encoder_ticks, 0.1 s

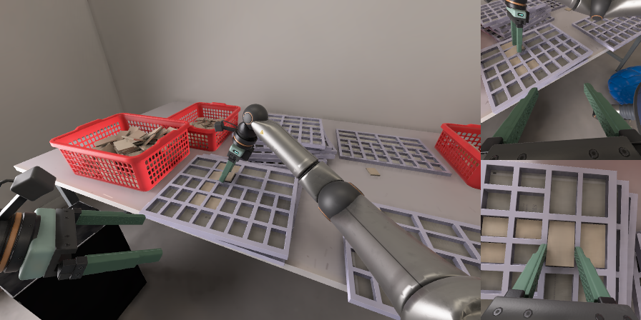R joints 71 25 -39 62 -119 93 -24, 630 -204 825, 28 29 -91, 73 -68 1, 48. L joints 69 49 -50 127 -86 63 -1, 382 29 928, 20 -78 -60, -97 -26 2, 80. Torso joints 171. Camera 122 -36 1213, 78 -34 -53, -40 -92 0
2854,2331,1604,2751,698,3112,1769,48,2828,2605,1477,3491,1074,2770,2036,80,171

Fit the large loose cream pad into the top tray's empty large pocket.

2854,2331,1604,2751,698,3112,1769,61,2828,2605,1477,3491,1074,2770,2036,80,171
